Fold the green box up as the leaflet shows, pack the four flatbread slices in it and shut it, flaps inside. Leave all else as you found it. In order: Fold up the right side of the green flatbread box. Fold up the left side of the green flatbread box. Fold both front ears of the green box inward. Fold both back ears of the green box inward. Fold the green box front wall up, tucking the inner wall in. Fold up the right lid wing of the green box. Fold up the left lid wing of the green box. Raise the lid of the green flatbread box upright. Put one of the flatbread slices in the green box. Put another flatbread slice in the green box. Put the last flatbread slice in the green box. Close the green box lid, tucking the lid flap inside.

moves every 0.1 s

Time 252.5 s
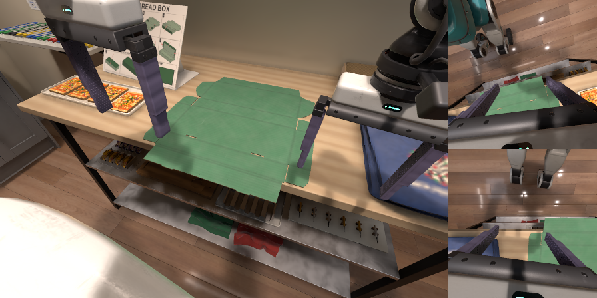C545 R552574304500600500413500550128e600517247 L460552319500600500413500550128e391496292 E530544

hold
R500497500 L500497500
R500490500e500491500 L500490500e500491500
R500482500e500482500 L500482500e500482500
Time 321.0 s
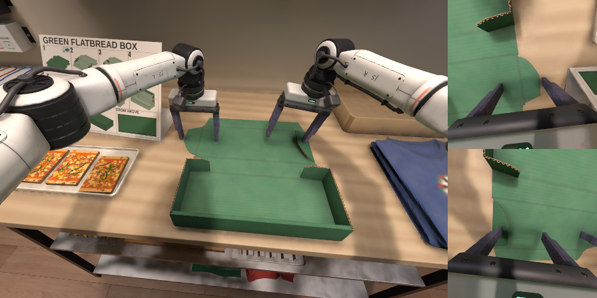C545 R549608367484598509402483509108e584541291 L479614375501600507400500509106e438541307 E505545

R496517501 L502506499500500499500
R498517501 L504504499499500497500
R499513501 L507502499499500497500
L510503499
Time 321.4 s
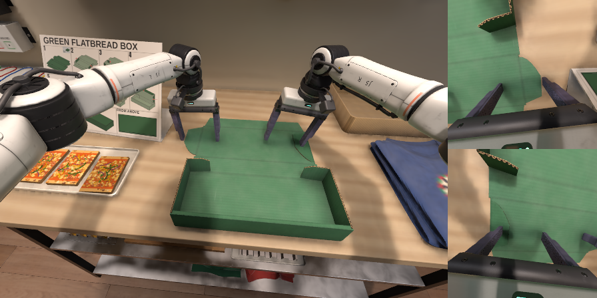C545 R548611368485599509402485510108e584543291 L480614374505600507400504509108e437541307 E505545

L512503499
L514503499
L514501499
L513499499
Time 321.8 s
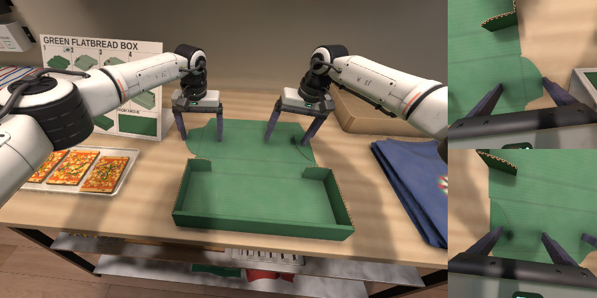C545 R549611368487599508401486510109e583542291 L482614374503600507400502508110e439541307 E505545

L512496499
L512494499
L513492499
R496511500 L513491499
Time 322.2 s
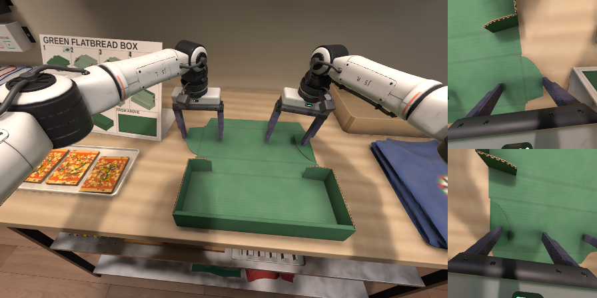C545 R550611368487599508401486510109e583542291 L482611374503600507400502509110e440540307 E505545

L513490499
L514489499
L515489499
L516489499
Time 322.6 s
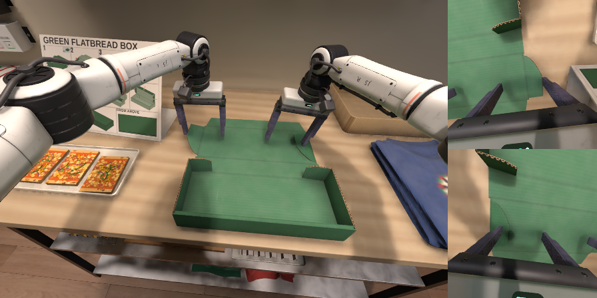C545 R549611368487599509401486510109e583542291 L484607374503600507400502509110e441538307 E505545

L516491499
L516493499
L517497499
L518500499
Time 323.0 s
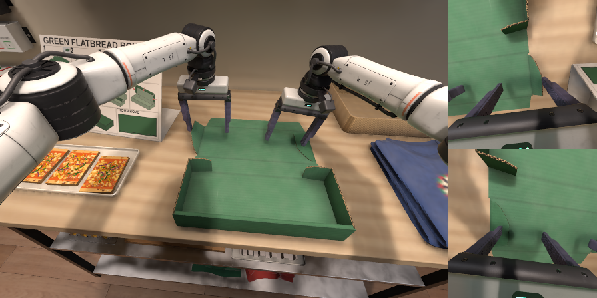C545 R549611368487599509401486510109e583542291 L488603374503600507400502509109e444536307 E505545

L519502498
L521504498499501496500
L523506498499501494500
L524509498499501492500
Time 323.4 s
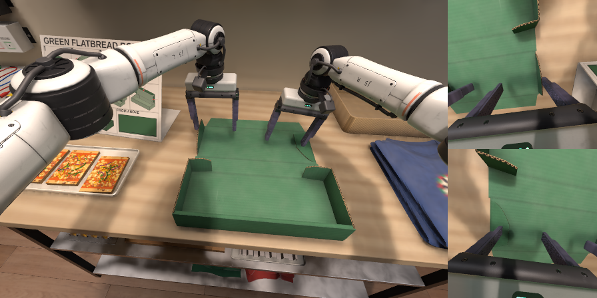C545 R549611368487599509401486510109e583543292 L494601373504600507401504510108e449535307 E505545

L521513499498500491500
L517517500498500490500
L512520500498500491500
L506522501498499492500
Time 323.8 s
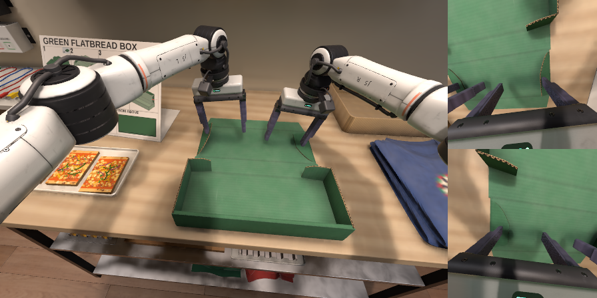C545 R549611368487599509401486509109e583542292 L501605372514599506401513510107e450537306 E505545

R495512500 L502522502
L505517501
R496511500 L505518501
L503518501
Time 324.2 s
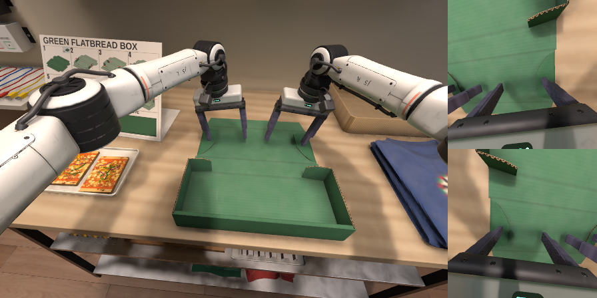C545 R549611368487599509401486510109e583542292 L502610372517598505402516509107e450541306 E505545

L501513501
hold
hold
hold
